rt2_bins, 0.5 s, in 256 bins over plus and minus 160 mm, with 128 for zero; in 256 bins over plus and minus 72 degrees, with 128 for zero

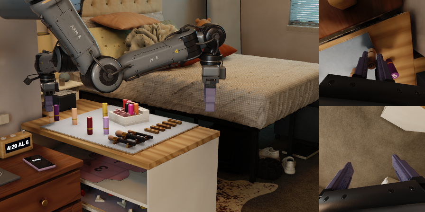R 500 7 1078, 0 0 -100, 0 100 0, 94. L -177 598 883, 0 0 -100, -41 91 0, 22. Base. Camera 423 -1424 1460, -5 96 -27, 100 5 0

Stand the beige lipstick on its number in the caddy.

0 128 128 128 128 128 128 0 171 138 191 128 128 122 218 128 128 128
